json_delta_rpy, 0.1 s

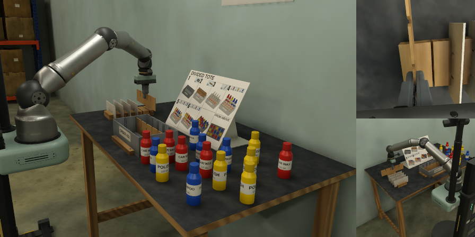R 637 297 102, 1 0 -100, -100 5 -1, 2. Base. Camera -96 -1261 482, 50 82 -28, 86 -52 1

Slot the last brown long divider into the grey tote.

{"arm": {"position": {"x": -10.4, "y": -18.4, "z": 10.1}, "rotation": {"roll": 0.2, "pitch": 0.0, "yaw": 0.2}, "grip": 0.00}}
